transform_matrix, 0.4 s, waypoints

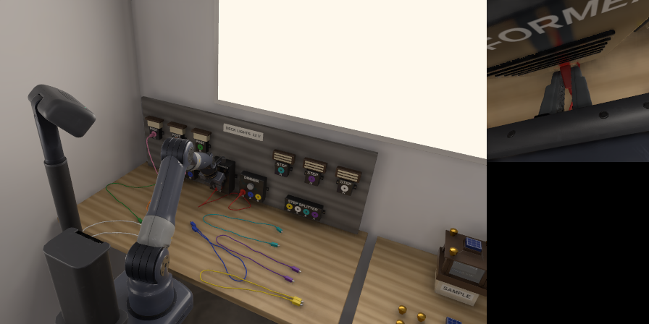R 704 130 68, 47 0 -88, -1 -100 -1, 12. Base. Camera -566 -613 1037, 79 38 -49, 45 -89 4
matrix: 0.880 -0.006 0.474 0.704 -0.008 -1.000 0.003 0.130 0.474 -0.006 -0.880 0.068; gripper: 0.012
base: 0.000 0.000 0.000

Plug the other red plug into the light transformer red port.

matrix: 0.878 -0.006 0.478 0.701 -0.007 -1.000 0.002 0.129 0.478 -0.005 -0.878 0.068; gripper: 0.027
